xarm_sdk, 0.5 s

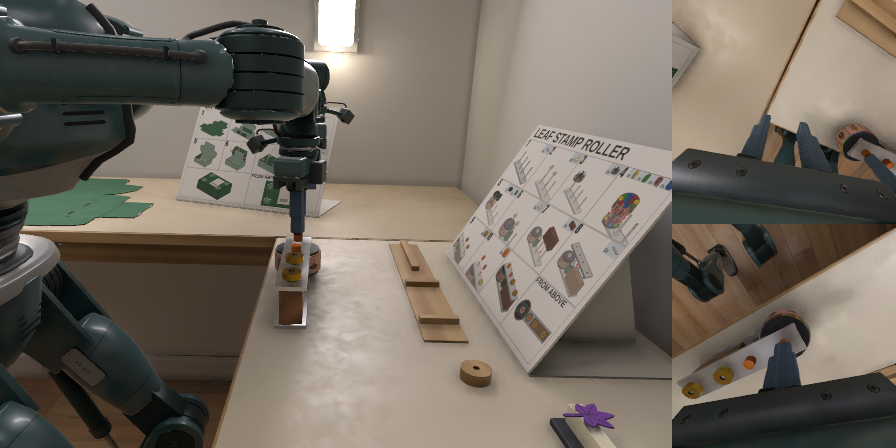R 385 119 91, 0 -1 -100, 28 96 -1, 0. L 400 310 130, 1 -1 -100, 21 -98 1, 36. Base. Camera 410 -676 328, 5 96 -28, 100 -4 3
right.set_servo_cartesian([384.7, 118.9, 91.0, -179.7, 0.3, 163.6])
right.set_gripper_position(0)
left.set_servo_cartesian([400.0, 309.6, 130.0, 179.4, -0.3, 12.3])
left.set_gripper_position(278)
base.move(0.0, 0.0, 0.0)

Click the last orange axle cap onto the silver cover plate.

right.set_servo_cartesian([384.5, 117.7, 72.5, -179.5, 0.1, 163.6])
left.set_servo_cartesian([400.5, 309.8, 129.4, 179.4, -0.2, 12.3])
base.move(0.2, 0.1, 0.0)
